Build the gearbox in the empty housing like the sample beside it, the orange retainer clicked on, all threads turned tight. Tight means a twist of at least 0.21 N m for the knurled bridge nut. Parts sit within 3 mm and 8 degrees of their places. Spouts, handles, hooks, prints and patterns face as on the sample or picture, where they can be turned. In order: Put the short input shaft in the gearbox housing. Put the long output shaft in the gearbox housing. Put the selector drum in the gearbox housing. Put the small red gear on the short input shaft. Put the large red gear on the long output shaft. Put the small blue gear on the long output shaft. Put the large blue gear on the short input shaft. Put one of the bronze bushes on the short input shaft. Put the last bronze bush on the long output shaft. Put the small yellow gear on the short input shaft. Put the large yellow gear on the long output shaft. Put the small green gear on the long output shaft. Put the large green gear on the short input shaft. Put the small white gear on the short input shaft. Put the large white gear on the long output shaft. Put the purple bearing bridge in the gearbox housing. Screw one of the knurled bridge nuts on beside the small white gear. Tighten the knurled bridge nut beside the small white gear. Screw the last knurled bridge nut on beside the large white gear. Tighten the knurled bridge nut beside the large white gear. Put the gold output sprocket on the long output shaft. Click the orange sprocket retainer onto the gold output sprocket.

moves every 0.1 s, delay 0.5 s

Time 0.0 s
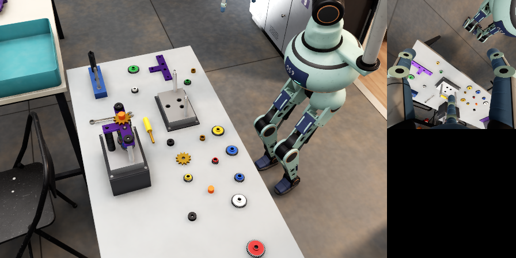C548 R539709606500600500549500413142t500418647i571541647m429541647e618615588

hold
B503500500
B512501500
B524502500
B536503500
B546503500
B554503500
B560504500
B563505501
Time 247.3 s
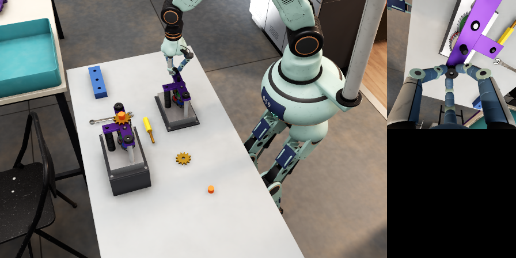C548 R482750549500600500402500479021t500482645i516508646m481505646e547629542

Rt500496501i503505500m496502500
Ri501503500m498500500
hold
hold
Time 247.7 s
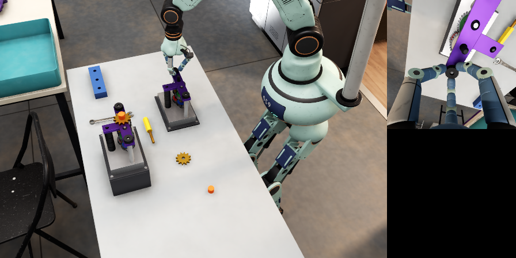C548 R482750549500600500402500480028t500478646i520508647m481512647e547629542

R500494500m500499500
R500489500
R501488500
R501490500
R500494500
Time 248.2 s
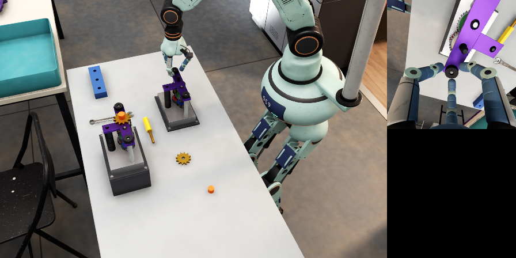C548 R482750549500600500402500480036t500474647i523513647m478514647e547629542

hold
hold
hold
Rt500497501i502501501m498501501
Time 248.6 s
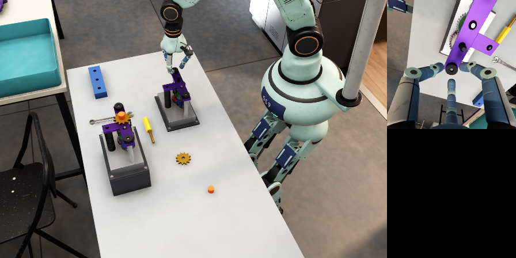C548 R482746549500600500402500480036t500474647i523513647m478513647e550627542

Rt500484504i514508504m486508504
Rt500466504i531518504m469518504
Rt500456501i542524500m458524500
Rt500461497i536521496m463521496
Rt500476496
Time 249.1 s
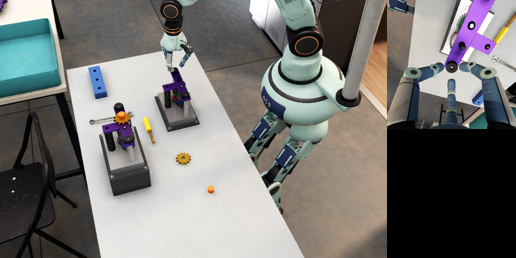C548 R482745549500600500402500480037t500474647i523513647m477513647e550627542

Rt500488496
Rt500495498
hold
hold
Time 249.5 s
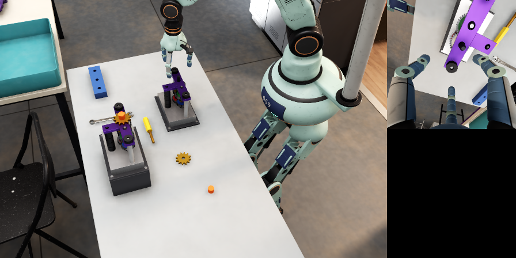C548 R482745549500600500402500480124t500430650i561535650m439535650e550627542

hold
R501497494t500513500i490494500m510494500
R502494485
R504495471500499500500t500511500i491495500m509495500
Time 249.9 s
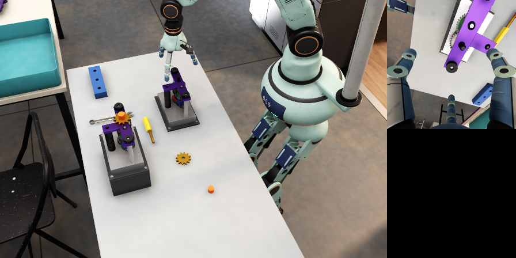C548 R482745549500600500402500480142t500418647i570540647m429541647e550627542

R505497458500498500500t500507499i491495499m508495499
R505499451500498500500t500505500i491495500m509495500
R506500449500498500500t500505500i491495500m509495500
R506503448499497500500t500506500i490494500m510495500
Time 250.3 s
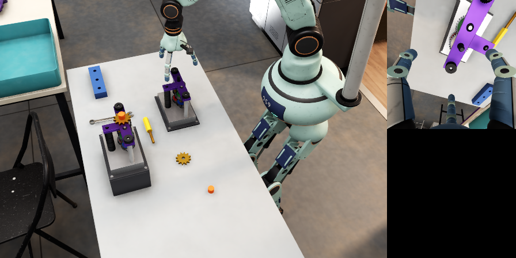C548 R483743545500600500402500480126t500430647i561535647m438535647e551626541

R506505450t500507500i490494500m509495500
R506507450499498500500t500508500i490494500m509495500
R506509449499498500500t500508500i490494498m510494500
R506512449499498500500t500508500i490494494m510494496
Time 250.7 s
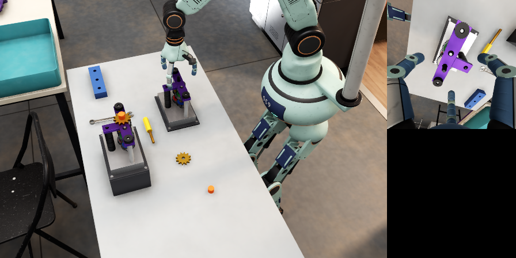C548 R485743526500600501403500478109t500435647i553530647m447531647e553626534

R506515451499498500500t500508500i491495492m510494492
R506519452499497500500t500508500m504497496
R506523455t500511495m504498495
R505529458500498500500t500511493i499500500m501500499
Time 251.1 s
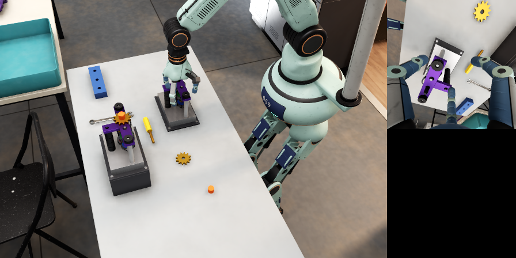C548 R487746504500600500403500474086t500444647i541524647m457525647e551628526

R504534463t500505500i494497498m508496495
R503540472499499500500t500501500i500500499m501500499
R502542481t500503498i498499499m502499499
R501536489t500510495i493496498m507496499
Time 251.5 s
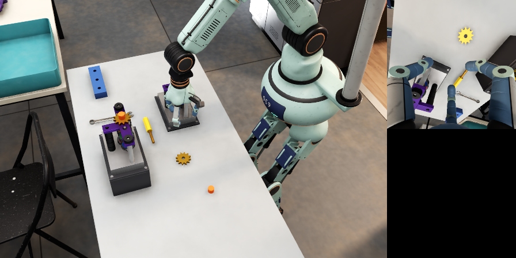C548 R490756481500600500404500471063t500457644i532519639m467519640e547634516

R500525496t500502496i502501500m498501500
R500512500t500499498i503501501
hold
hold
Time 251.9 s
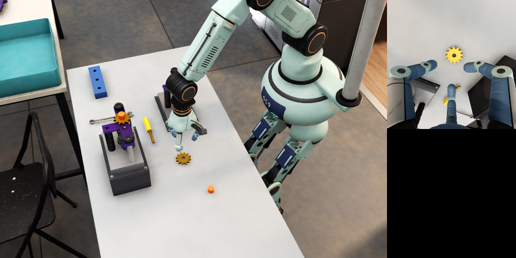C548 R491771471501600500405501469057t500461643i530518638m470518638e540645506

Ri501501500
R500502500
R500510500
R500519500
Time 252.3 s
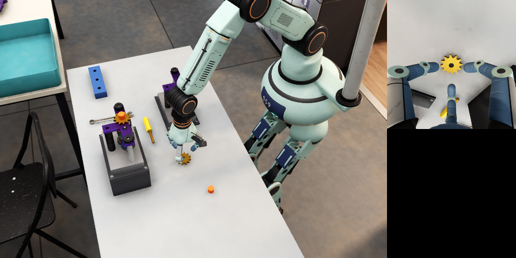C548 R491778470500600500405500470056t500464639i531518638m469518638e537649504

R500521500
R500518500t500502498i498499497m502498497
R500512500500499501500i497498499m502498499
R500507500t500505498i494496498m506496498
R500507500500500500500t500501499i499500500m501500500
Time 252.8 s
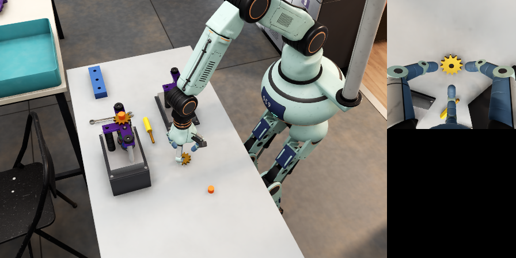C548 R491781470500600500405500470058t500463639i532519638m468519638e536652503

R500509500t500502500i497498498m503498498
R499512500t500504500i494497497m506497497
R499514500t500506500i491495497m509495497
R500514500i492496498m508496498
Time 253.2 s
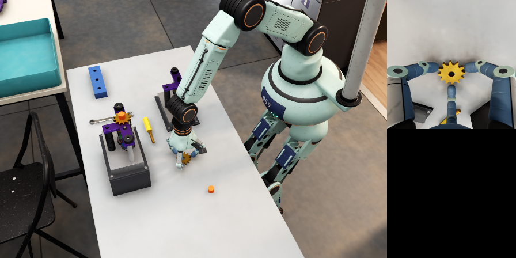C548 R491787470500600500405500469053t500465637i530517637m470517637e534655501

Rt500506499i491495496m509495496
hold
hold
hold
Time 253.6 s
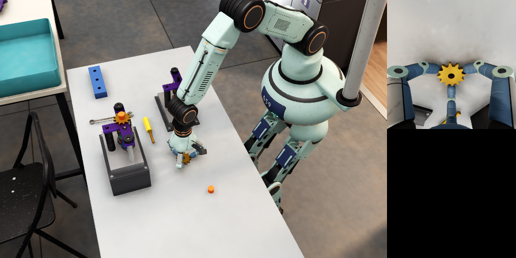C548 R491789470500600500405500469048t500467634i527515634m473515634e533656501

hold
R500505500
R500500500
R500496500
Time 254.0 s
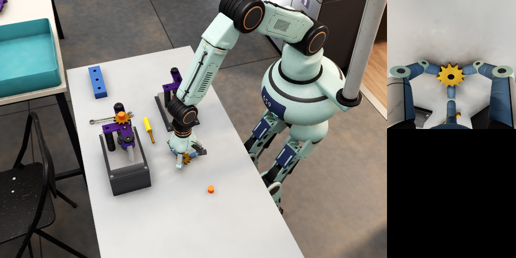C548 R491789470500600500405500469046t500468632i527515632m474515632e533656500

R500491500
R499483501t500506498
R498476504
R493466511
R488458520
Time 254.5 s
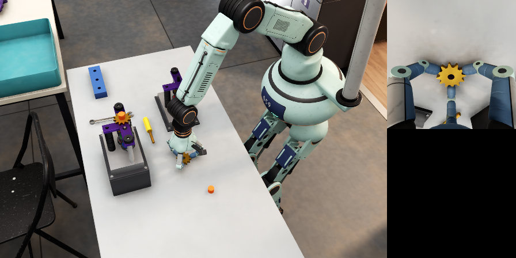C548 R491789470500600500405500469046t500468634i527515633m473515633e534656501

R483456529
R482461534
R483466538
R484467542
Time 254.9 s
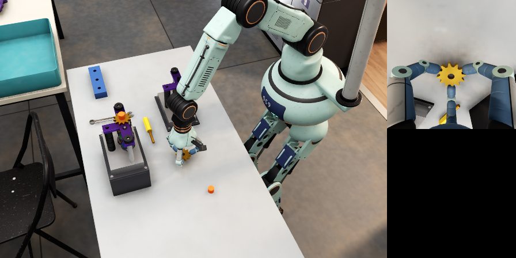C548 R490781471500600500405500469046t500468635i527515633m473515633e537649505

R488469545
R491471547
R496475549
R500478550
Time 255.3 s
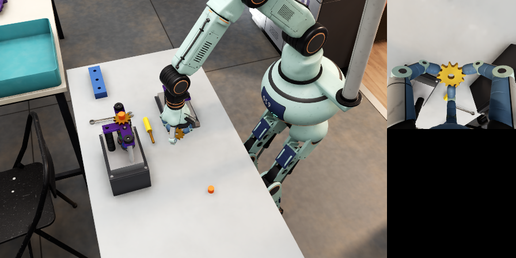C548 R483763484500600499405500469046t500468635i527515633m473515633e541639516

R505481552
R509485551
R513493548
R515500542
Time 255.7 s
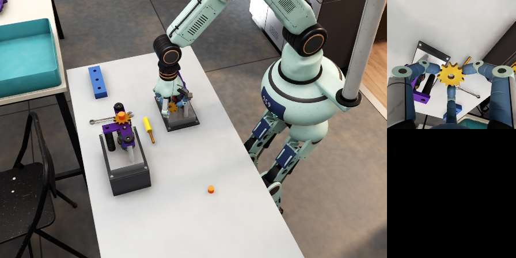C548 R479750503500600499405500469046t500468635i527515633m473515633e545632526

R511509529
R506514515
R502511505
hold
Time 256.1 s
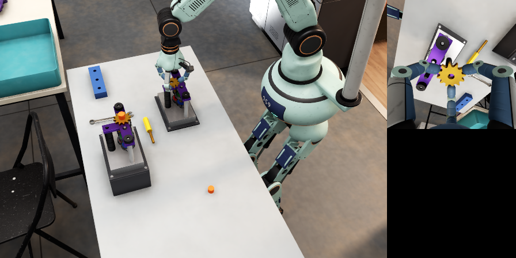C548 R482742528499600499405499469046t500468635i527515633m473515633e552626535

hold
hold
R501503500t500507497i492497497m508496497
R501507500
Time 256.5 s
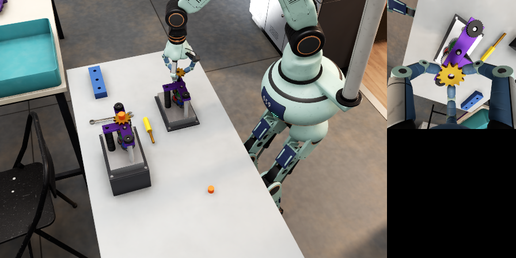C548 R486746537500600499405500469046t500468635i527515633m473515633e552626538

R500509500
R500510500
R500511500
R500511500t500505498i494497498m506496498
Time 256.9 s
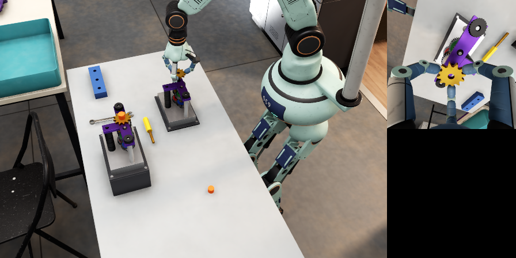C548 R486746537500600500405500469046t500468635i527515633m473515633e552626538

Rt500502499i498499499m502499499
R500499500t500499501i501500500m499500500
Rt500496504i503501501m497502501
Rt500495507i504502504m496502504
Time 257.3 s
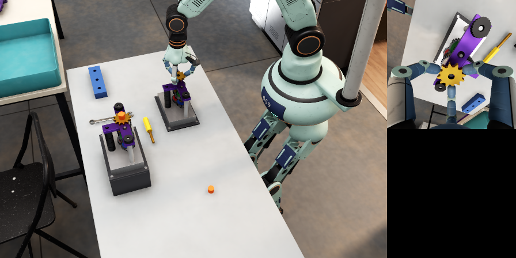C548 R486751537500600500405500469046t500469634i527515633m473516633e549628537

Rt500497505i505503505m495503505
Rt500500499i503502504
R500498500t500504496i494497495m506497495
R501490499t500513492i489494494m511494494
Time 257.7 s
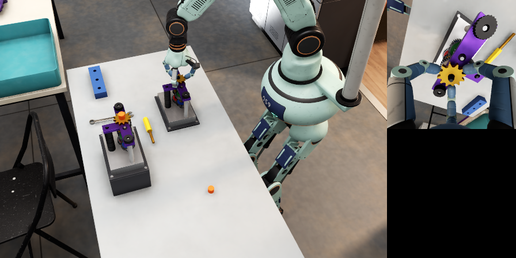C548 R486752537500600500405500469049t500467636i528516634m472516634e549628537

R501483496m511494495
R504482486t500499499i501501501m499500501
R508485474t500497498i499499498m501499498
R512491462t500500499i497498499m503498499
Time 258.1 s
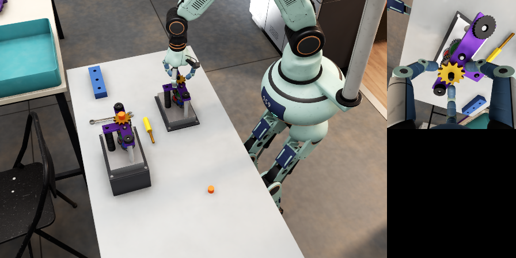C548 R486752537500600500405500469058t500465639i533519638m467519639e549628537

R514498454t500502500i498499498m503498498
R514503450t500497502i495497498m505497498
R515505449t500504500i498499500m502499500
R515507450t500504498i498499499m502499499
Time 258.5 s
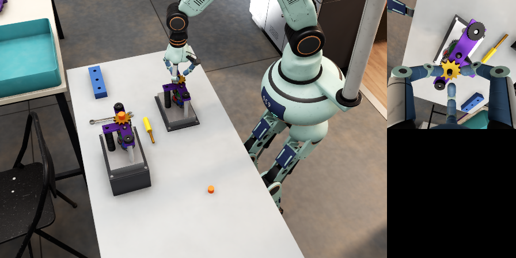C548 R488745530500600500405500469042t500471634i525515634m475514634e554625536

R514508451t500508496i496498498m504498498
R514510451t500507496i493496496m508496496
R515511451t500499501i502501502m499501502
R514512451t500500501i500500501m500500501
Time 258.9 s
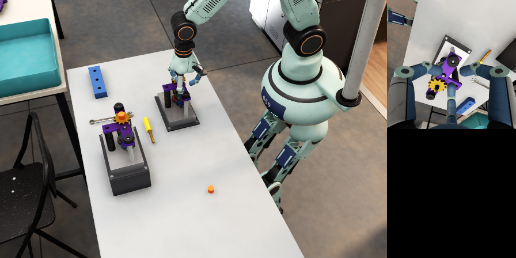C548 R493745512500600501405500469035t500471634i521512631m479512632e557625529

R514513451t500497502i504502503m495502503
R514514452t500499501
R514515452
R514516452
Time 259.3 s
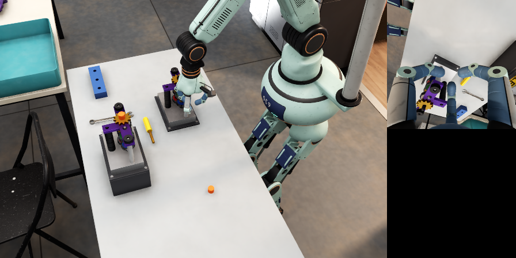C548 R499749491500600501405500469022t500480630i516509629m485509629e556627521

R514517453
R514519454
R513521455
R511524459
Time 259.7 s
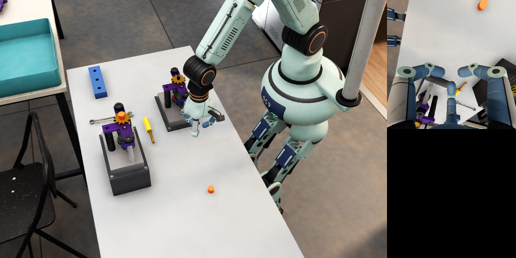C548 R506756467500600501405500469029t500477632i520511632m480511632e553633509

R510527466
R506525479
R503520491
R501511498
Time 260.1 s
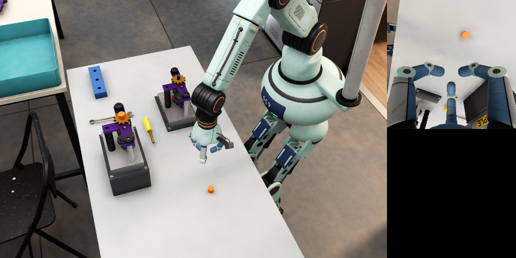C548 R511763449500600501405500469030t500477633i520511632m480511632e552642497

R500503500
hold
hold
R500508500
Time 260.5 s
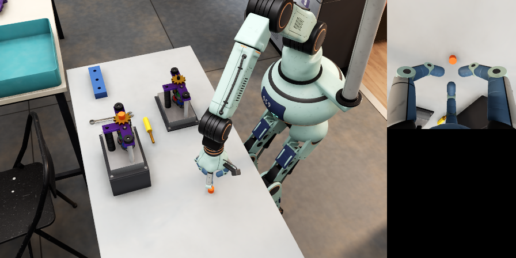C548 R515774436500600501405500469030t500477633i520511632m480511632e550651488

R500516500
R500522500
R500523500
R500521500
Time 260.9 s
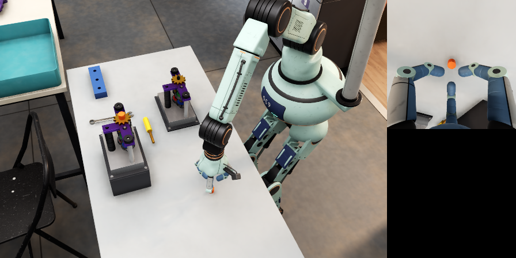C548 R515776436500600500405500469030t500477633i520511632m480511632e550651488

R500516500
R500508500
R500502500
hold
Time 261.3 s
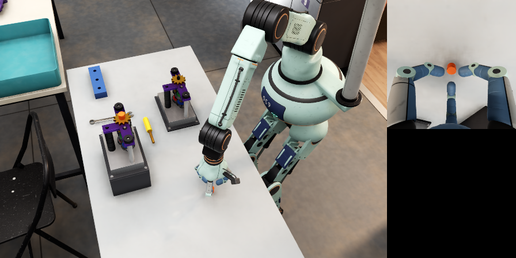C548 R515784436500600500405500469030t500477633i520511632m480511632e548656485

Rt500506500i496498500m504498500
hold
Rm504498500
Rt500504500i496498500m504498500
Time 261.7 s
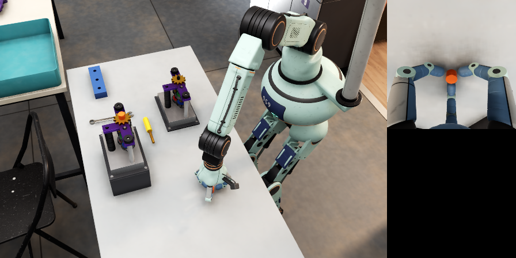C548 R515788436500600500405500469030t500477633i520511632m480511632e547659483

Rt500503500i496498500m504498500
Rt500503500m504498500
Rt500501498i498498498m503498498
Rt500506495i491495493m509495493
Rt500510492i485491488m515491487
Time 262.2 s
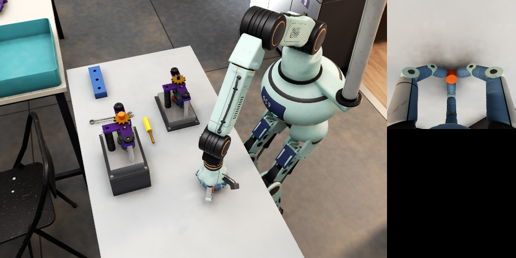C548 R515788436500600500405500469019t500483633i515509632m485509633e547659483

Rt500512492i484491488m516491487
Rt500511493
Rm515491489
Rt500510494i486493490m513492491
Rt500507495i489494492m510494493
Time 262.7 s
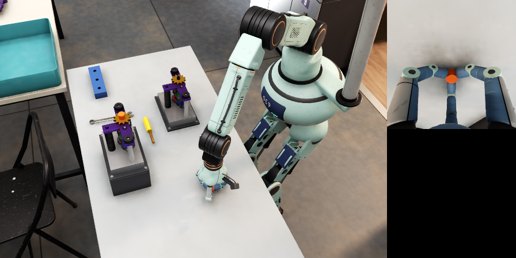C548 R515788436500600500405500469015t500485631i514508631m487508631e547659483

Ri489494493
R500498500
R500493500
R499485504
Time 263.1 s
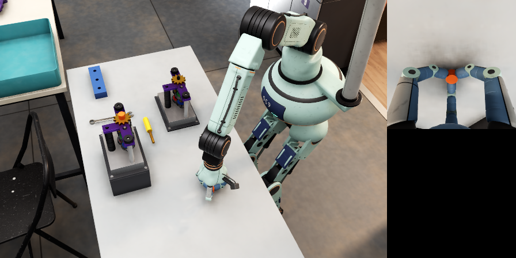C548 R515788436500600500405500469015t500485632i514508631m487508631e547659483

R497476511
R493470522
R490468534
R488469542t500508495i488494492m511493492
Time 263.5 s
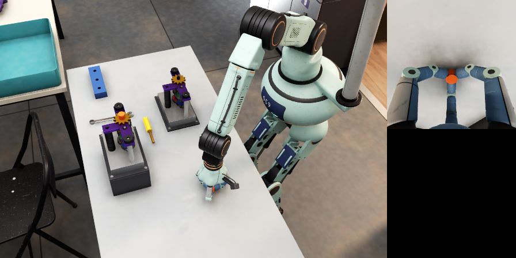C548 R515787436500600500405500469015t500485631i514508631m487508631e547658484

R487472546i487493491m512493492
R486474547t500510494i486492489m513492490
R486476547t500511493i484491488m515491489
R486477547
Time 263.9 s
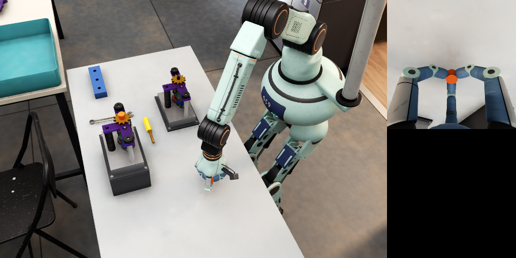C548 R513777443500600500405500469015t500485631i514508631m487508631e549648492

R486478549
R486479549
R486480549
R485481549
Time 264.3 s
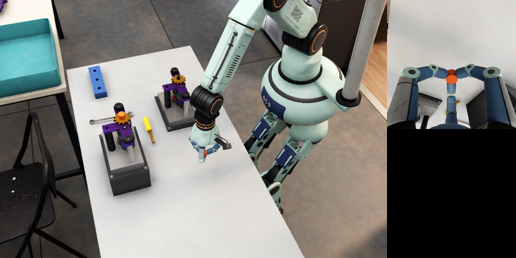C548 R507764463500600499405500469015t500485631i514508631m487508631e550637507

R485482549
R486483549
R485484550
R485486550
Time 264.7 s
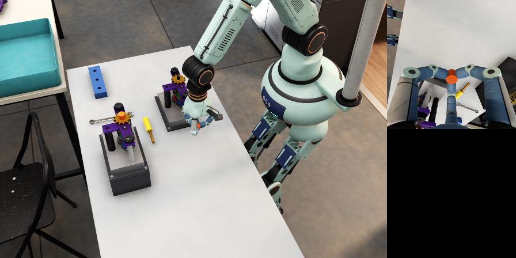C548 R501754487500600499405500469015t500485632i514508631m487507632e554629519

R485488551
R485491550
R485496548
R488503538
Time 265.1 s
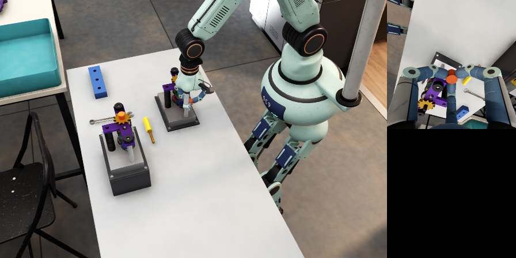C548 R495747506500600499405500469015t500485632i514508631m487507632e557625529

R493511522
R497511509
R499506503
hold
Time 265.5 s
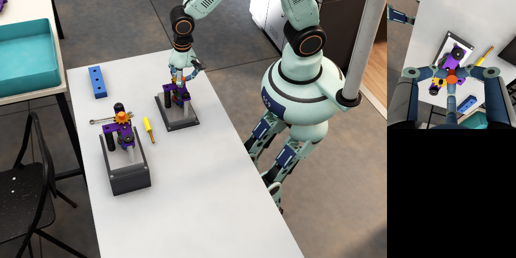C548 R489742528500600499405500469015t500485632i514508631m487507632e556624536

hold
hold
R500504499t500517488i477488479m521487480
R500508500t500520485i474486475m524485476
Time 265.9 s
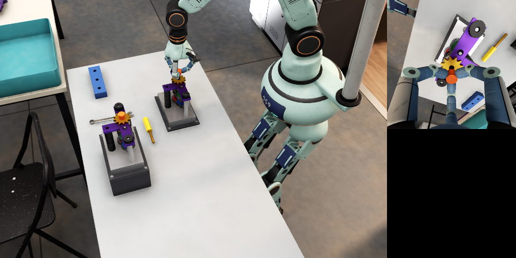C548 R486746537500600500405500469015t500485632i514508631m487507632e553626538

R500510500i474485474m525485475
R500509500t500518486i475486476m524485477
R500508500t500515489i479488481m520487482
R500507500t500514490i480489483m518488484
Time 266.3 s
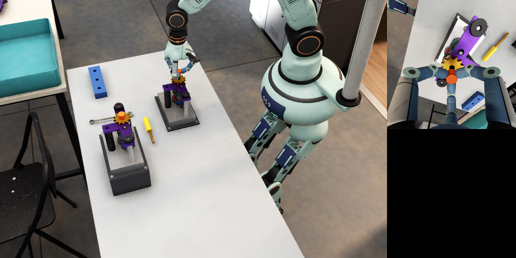C548 R486746537500600500405500469015t500485632i514508631m487507631e552626538

R500506500
R500505500
R500507500t500516489i478488480m520487482
R500509500t500518486i476486476m523486478
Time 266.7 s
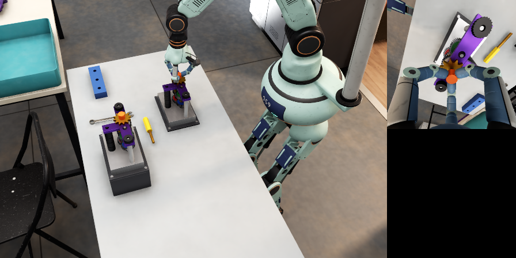C548 R486750537500600500405500469015t500485632i514508632m487508632e550627538

Rt500520484i474485474m526485474
hold
R500508500
hold
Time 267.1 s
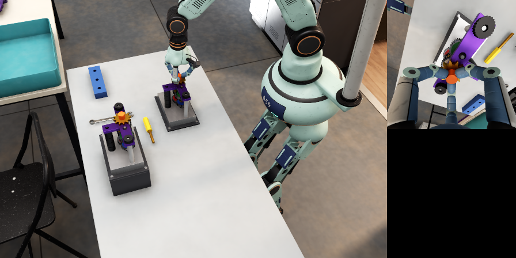C548 R486752537499600500405499469015t500485631i514508631m487508631e549628537

hold
R500504500
R500501500
hold
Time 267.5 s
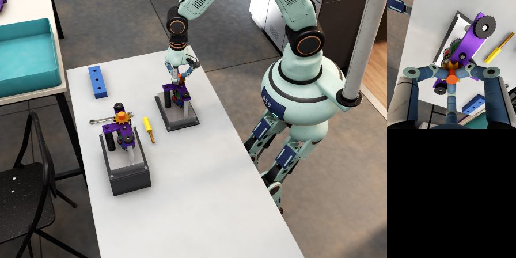C548 R486752537499600500405499469015t500485631i514508631m487508631e549628537

R500501500
hold
hold
R500500500
R500499500
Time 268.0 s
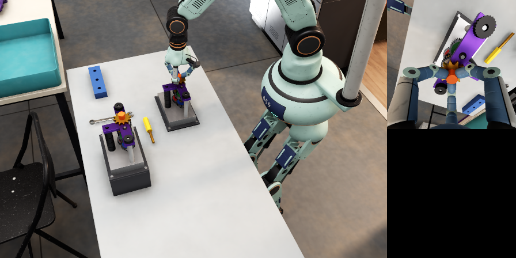C548 R486751537500600500405500469015t500485631i514508631m487508631e549628538

Rt500519485i475486476m524486476
Rt500515488i478488481m520488481
Rt500516487i478488480m521487480
Rt500515489i479489482m520488482
R500499500t500513491i482490486m517490486
Rt500504497i493496496m506496496
Rt500499500i501500500m499500500
Rt500497500i503502500m497502500
Rt500495500i504503500m496503500
Rt500492500i506504500m494504500
Rt500494500i504503500
Rt500497501m496501501
hold
